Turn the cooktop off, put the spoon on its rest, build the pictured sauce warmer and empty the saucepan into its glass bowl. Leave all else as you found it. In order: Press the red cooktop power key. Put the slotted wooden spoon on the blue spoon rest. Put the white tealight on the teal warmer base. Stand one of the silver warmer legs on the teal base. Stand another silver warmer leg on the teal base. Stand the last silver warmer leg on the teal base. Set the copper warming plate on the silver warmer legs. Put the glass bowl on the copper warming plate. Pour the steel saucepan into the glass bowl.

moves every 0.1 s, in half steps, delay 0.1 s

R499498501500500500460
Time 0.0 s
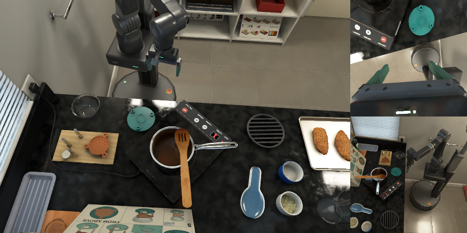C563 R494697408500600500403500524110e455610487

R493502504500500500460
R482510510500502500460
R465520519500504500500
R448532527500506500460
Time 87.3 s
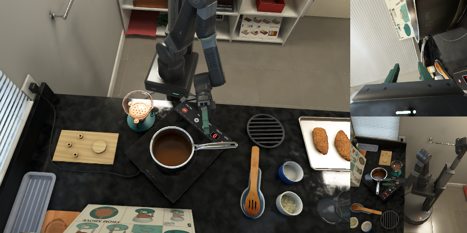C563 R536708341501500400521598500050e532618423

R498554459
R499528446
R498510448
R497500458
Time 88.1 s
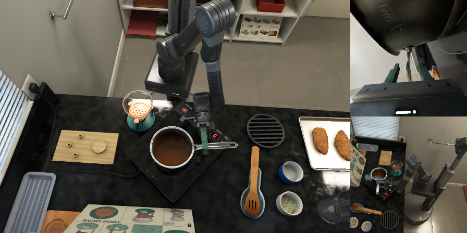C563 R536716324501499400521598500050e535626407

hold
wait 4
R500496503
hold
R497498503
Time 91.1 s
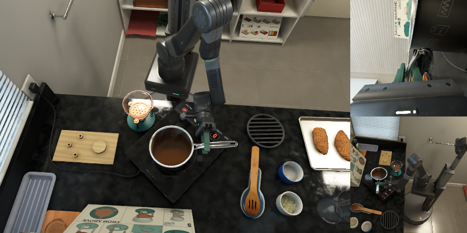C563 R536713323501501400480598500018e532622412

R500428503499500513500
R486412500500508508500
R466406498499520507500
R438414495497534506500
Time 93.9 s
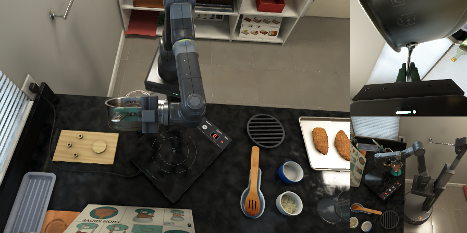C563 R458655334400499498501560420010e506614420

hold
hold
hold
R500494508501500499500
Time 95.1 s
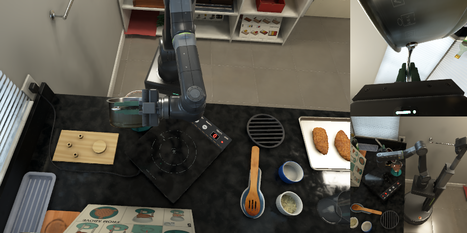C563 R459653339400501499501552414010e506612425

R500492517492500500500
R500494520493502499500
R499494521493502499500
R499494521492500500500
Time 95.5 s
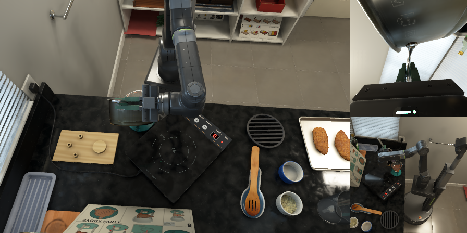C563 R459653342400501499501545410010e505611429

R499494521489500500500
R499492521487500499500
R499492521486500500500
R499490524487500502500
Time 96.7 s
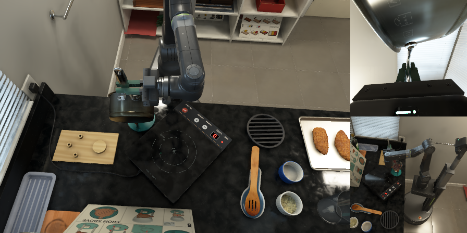C563 R458650356400501499501512401010e504608442

R500492534482502499500
R499494535482502499500
R499494538482500499500
R500494540480500500500
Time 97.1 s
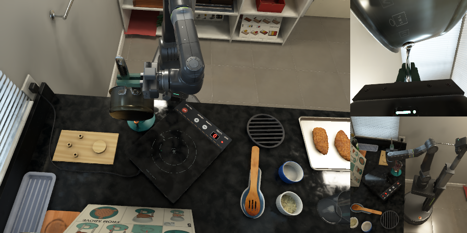C563 R458649363400501499501499400010e503607449

R500494540480500500500
R499498538479502499500
R498498540479502499500
R498498540480500500500
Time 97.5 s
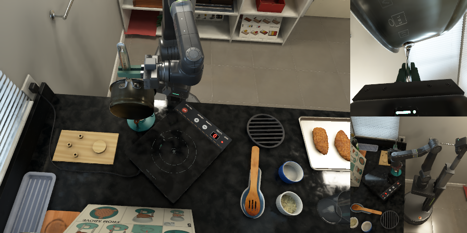C563 R458649371400501499501484401010e502607457

R499498538480500500500
R499498535479502499500
R500500531482502499500
R500500528484500499500
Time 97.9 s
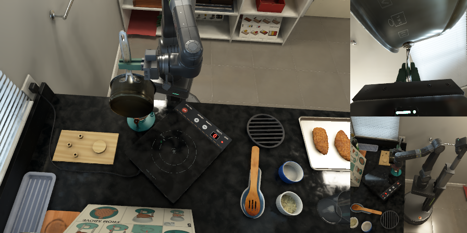C563 R458650379400501499500471404010e501607464

R500500523486500500500
R500498517489500500500
R500500511492500500500
R499498507492500500500
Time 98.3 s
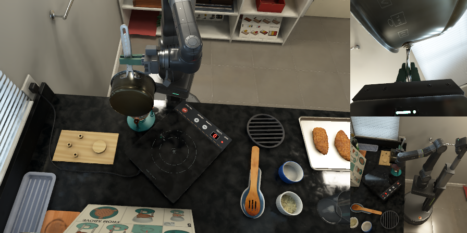C563 R458650384400501499501464407010e500607467

R500498506
R500498506493500499500
R500498506
R499496504494500500500
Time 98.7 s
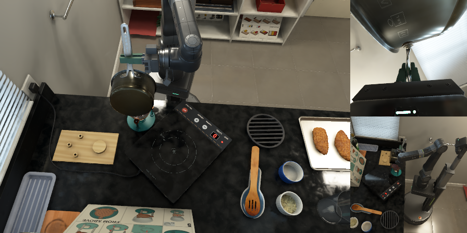C563 R458650385400501499501462408010e500607468

R499498504
R499498504494500500500
hold
R500496503494500500500
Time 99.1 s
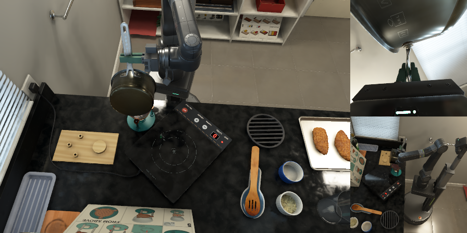C563 R458651385400501499501461408010e499607469

hold
hold
hold
hold
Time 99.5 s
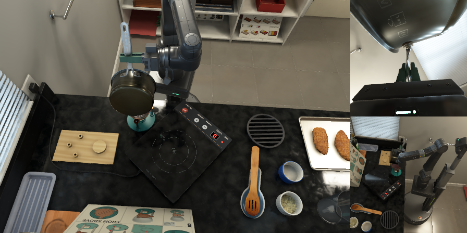C563 R458650385400501499501460408010e499607469

R501498501
R503498500
hold
R500498500
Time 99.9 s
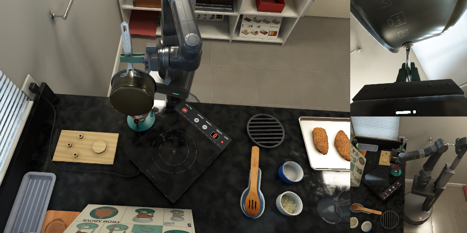C563 R458651385400501499501460408010e499607469

hold
hold
hold
R500496489501500501500
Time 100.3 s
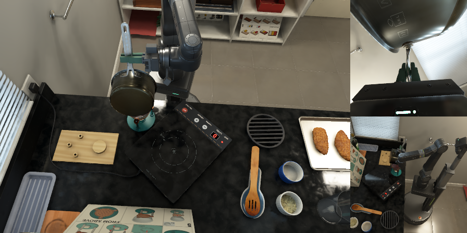C563 R458651385400501499501460408010e499607468

R498494473509500503500
R499492455517500503500
R501492442524500501500
R501492434530500501500
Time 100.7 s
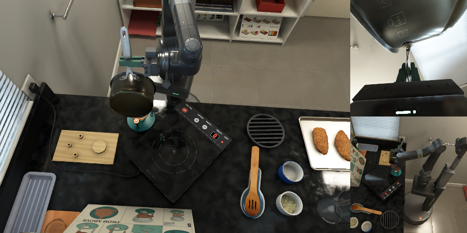C563 R458650378400500499501472404010e501607459

R501492428535500501500
R502496421541498501500
R502500415544498501500
R503504411551498502500
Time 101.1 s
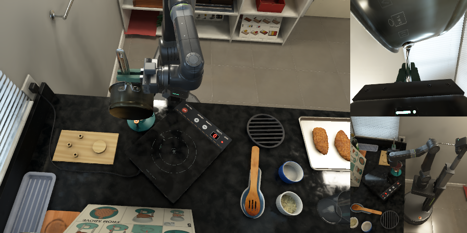C563 R458650361400500499501504400010e504608443

R502506407557498502500
R500512402565500502500
R500520402571500502500
R502532412571498502500
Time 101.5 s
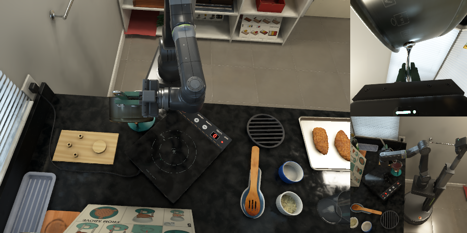C563 R458652339400500500500548412010e506614422

R506538431565494502500
R522544449561484504500
R545548463558472506500
R572552478551456508500
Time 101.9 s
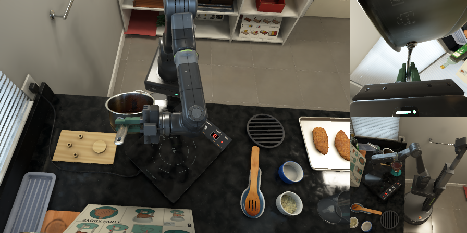C563 R462662324400499492504584446011e509618412

R595552489545444511500
R606552497541438515500
R610554502536436518500
R612554503529436519500
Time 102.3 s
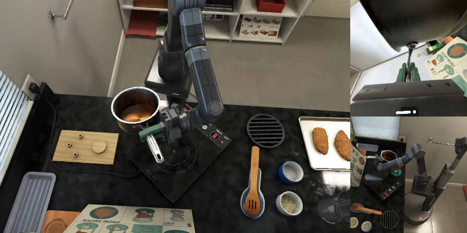C563 R483674321414498450511597477011e514614422

R615552503523436520500
R616552504519436518500
R617552506513436518500
R617552509507436515500
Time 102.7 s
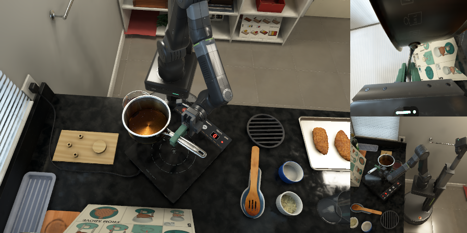C563 R509687321449498414505600494012e519614426

R612552509504438513500
R593550510503448511500
R572550509503460511500
R547546507502474513500
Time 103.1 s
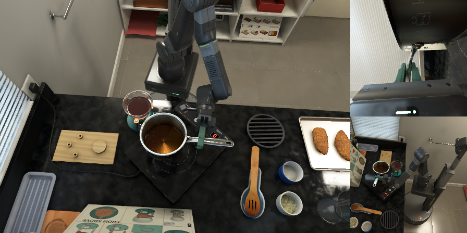C563 R532699323490498401500600498013e526617421

R524540504500486511500
R509528503499494510500
R501520501499498510500
R499512501502500510500
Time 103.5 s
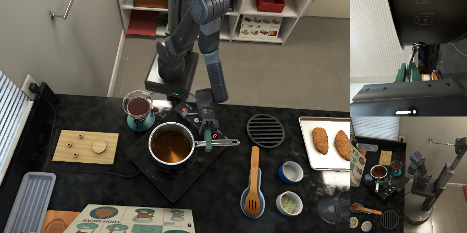C563 R538708323501498400496600498014e531621414

R497508503502500510500
R497502503502500510500
hold
hold
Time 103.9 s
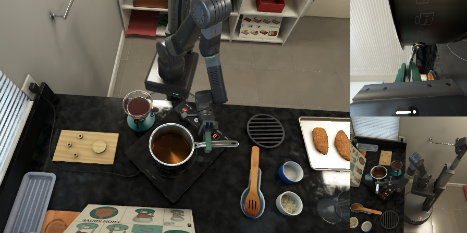C563 R538710323501500400493600500014e532622413

hold
hold
hold
R496494504500500508500
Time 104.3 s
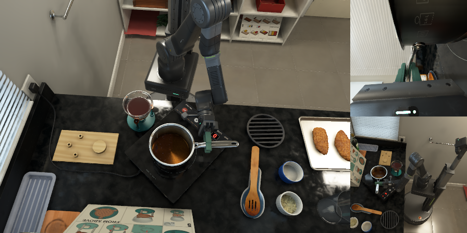C563 R538710323501500400493600500014e532622413

hold
hold
hold
hold
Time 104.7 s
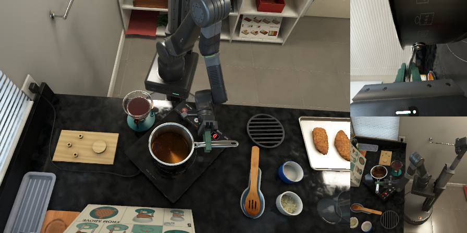C563 R537710323501500400492600500014e531621414

R499508504499500501500
R500518506500500497500
R500522503499500496500
R500516503499500499500
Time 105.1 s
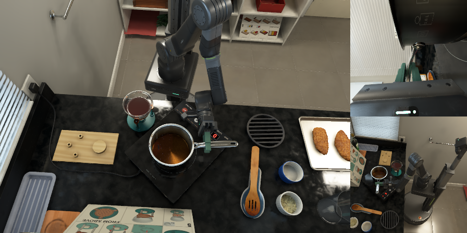C563 R538713323501500400497600500014e534624410

R500512503500500500500
R499506504
R497504503500500503500
R497500503
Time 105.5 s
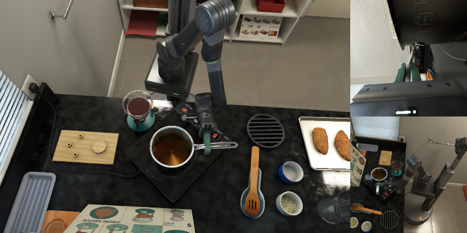C563 R538716324501500400500600500014e535626408

hold
hold
hold
hold
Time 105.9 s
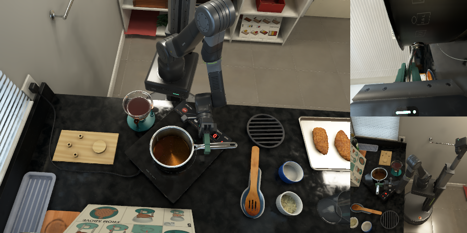C563 R538716324501500400500600500013e535626408

R497498503500500497538
hold
hold
R499498501499500504500
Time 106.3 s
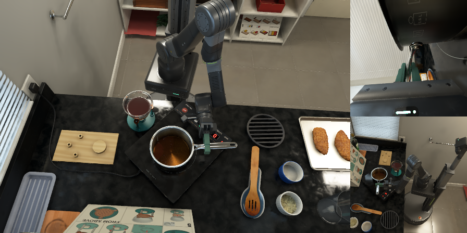C563 R538716324501500400503600500013e535626408

hold
hold
hold
hold
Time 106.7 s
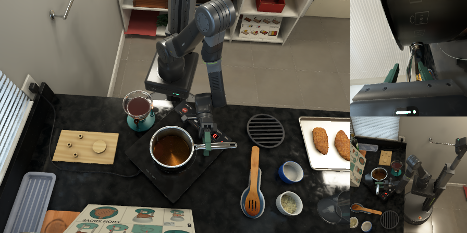C563 R538716323501500400501600500051e536626408

R497498509
R497498523
R498498542
R498496565
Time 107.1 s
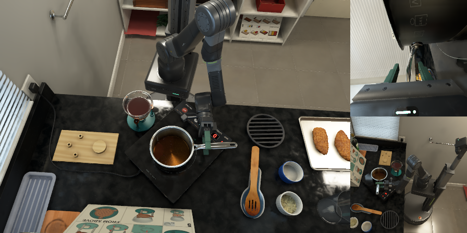C563 R538716327501500400501600500051e536625410

R497482578
R497456575
R495436565
R495428554
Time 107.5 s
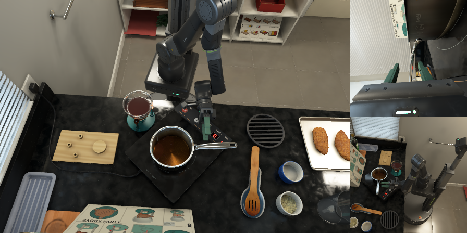C563 R538710342501500400501600500051e532617425

R495432542
R498446531
R497460523
R499472516
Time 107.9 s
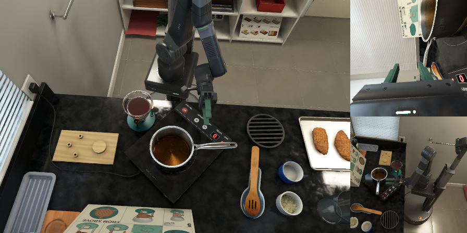C563 R537697351501500400501600500051e518610443

R499480510
R499486507
R499490504
hold
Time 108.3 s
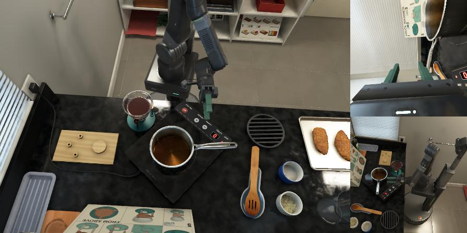C563 R537693353501500400501600500051e514608447

hold
hold
hold
hold
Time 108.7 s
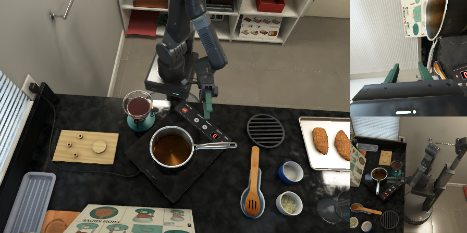C563 R537692353501500400501600500051e514608447

R499500499
hold
hold
hold
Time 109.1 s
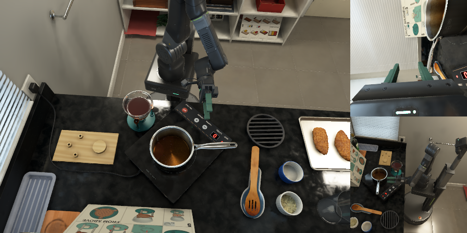C563 R537692353501500400501600500051e514608447

hold
hold
hold
hold
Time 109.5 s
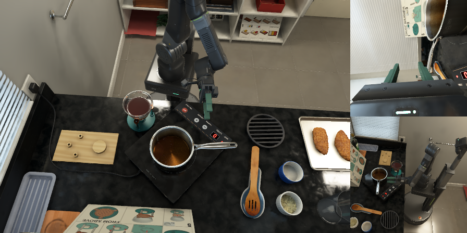C563 R537692353501500400501600500051e514608447

hold
hold
hold
hold
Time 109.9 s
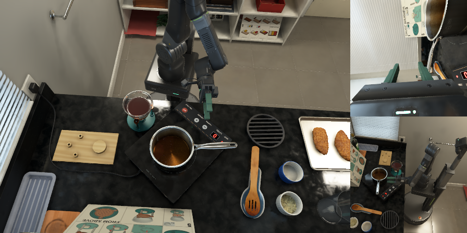C563 R537692353501500400501600500051e514608447

hold
hold
hold
hold
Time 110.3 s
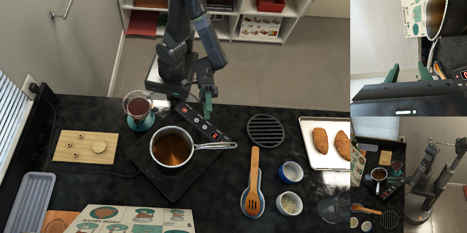C563 R537692353501500400501600500051e514608447

hold
hold
hold
hold
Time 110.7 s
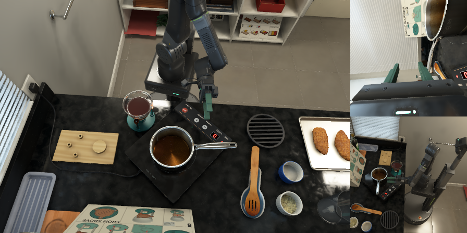C563 R537692353501500400501600500051e514608447

done
